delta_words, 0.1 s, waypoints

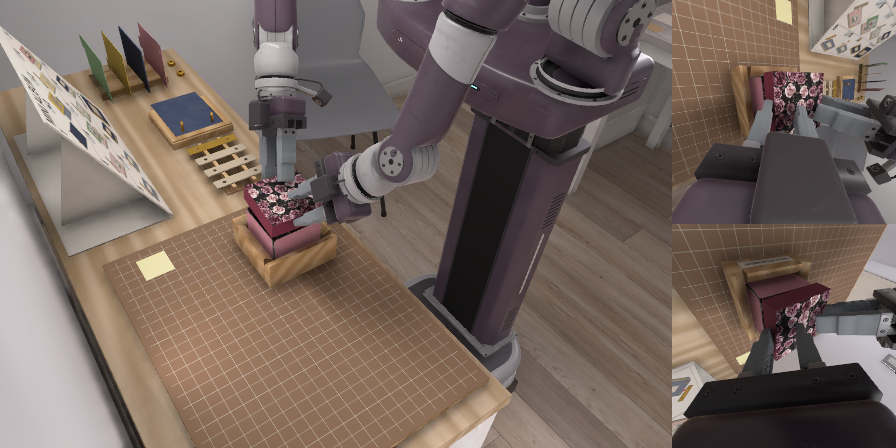R -78 594 733, 3 78 -62, 67 -48 -57, 33. L -34 601 660, -63 70 33, -23 -58 78, 33. Base. Camera 743, 2 69 72, 100 -3 0

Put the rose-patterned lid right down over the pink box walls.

R right 1 down 7 near 3 tipnear 2 ccw 2 tipright 1 close 1 L left 1 down 4 away 2 tipnear 1 ccw 1 close 1 B500500500
